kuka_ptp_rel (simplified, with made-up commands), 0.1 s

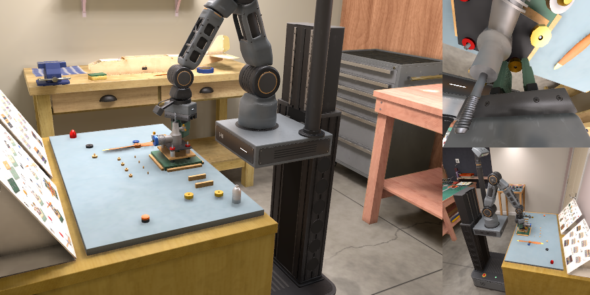R joints 0 10 139 0 31 144, 357 -1 99, 0 0 -100, 58 -82 0, 22. Torso joints 532. Base. Camera 852 1285 550, -42 -84 -34, -90 44 2

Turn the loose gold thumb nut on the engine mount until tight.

PTP_REL {A1 0.02, A2 -0.03, A3 0.04, A4 -0.05, A5 -0.03, A6 0.08}
GRIP(37.4)
